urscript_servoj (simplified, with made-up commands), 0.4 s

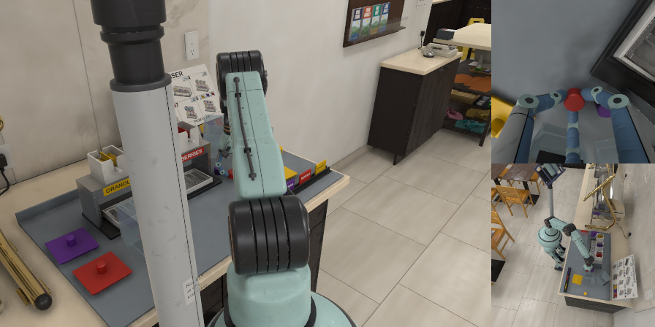R joints 39 54 67 4 54 -42, 487 -409 31, 1 -1 -100, 100 1 1, 24, tips 0 -18 146, 19 11 146, -18 10 145. Torso joints 310. Base. Camera -334 389 698, 60 -63 -49, -72 -70 1
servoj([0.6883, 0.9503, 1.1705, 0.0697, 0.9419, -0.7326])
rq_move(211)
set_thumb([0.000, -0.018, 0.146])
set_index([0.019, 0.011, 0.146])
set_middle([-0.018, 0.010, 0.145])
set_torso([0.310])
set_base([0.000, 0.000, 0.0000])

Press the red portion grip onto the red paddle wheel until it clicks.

servoj([0.6175, 0.6483, 1.6678, -0.1524, 0.4027, -0.3420])
rq_move(238)
set_thumb([0.000, 0.009, 0.129])
set_index([-0.016, -0.009, 0.119])
set_middle([0.016, -0.008, 0.120])
set_base([0.000, 0.000, 0.0001])
